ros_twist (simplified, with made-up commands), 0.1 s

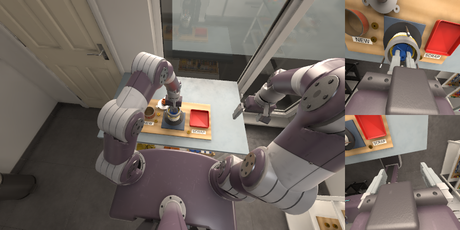R 334 -296 363, 0 0 -100, 0 -100 0, 94. L 453 53 171, 0 -1 -100, 0 -100 1, 17. Base. Head 7 60. Camera 11 7 881, 49 6 -87, 12 -99 0

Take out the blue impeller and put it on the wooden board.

right_twist: {linear: {x: -0.009, y: 0.003, z: 0.004}, angular: {x: 0.00, y: 0.00, z: 0.00}}
right_gripper: {position: 0.094}
left_twist: {linear: {x: 0.000, y: -0.007, z: 0.105}, angular: {x: 0.00, y: 0.00, z: 0.00}}
left_gripper: {position: 0.000}
cmd_vel: {linear: {x: 0.000, y: 0.000}, angular: {z: 0.00}}
head: {pan: 0.00, tilt: 0.00}
